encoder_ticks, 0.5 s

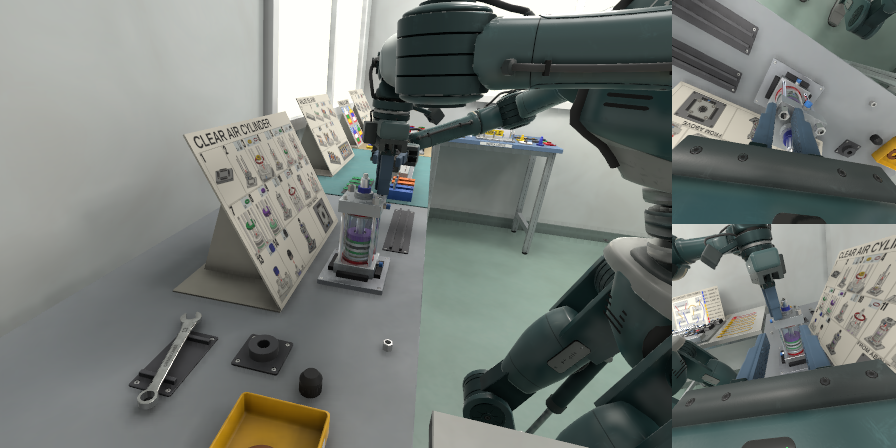R joints 29 68 -51 86 -12 71 -112, 424 -256 967, 12 99 -1, 99 -12 0, 40. L joints 85 -1 -90 81 84 -90 96, 418 -91 952, 1 1 -100, -24 97 1, 21. Torso joints 415. Base. Camera 376 608 1143, 16 -92 -37, -98 -20 7
2377,2820,1464,3022,1915,2851,776,40,3014,2034,1030,2974,3006,1021,3144,21,415,0,0,2048

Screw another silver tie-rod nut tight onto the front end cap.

2377,2820,1464,3021,1915,2851,776,40,3011,2030,1033,2971,3002,1014,3547,0,415,0,0,2048
